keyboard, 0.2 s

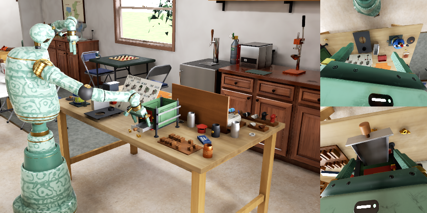R -119 774 2039, 25 93 29, -77 1 64, 110. L -646 373 2469, 0 100 0, -43 0 90, 110. Base. Camera 872, 0 31 95, 100 0 0

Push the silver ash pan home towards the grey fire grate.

R> a3 r10 s3
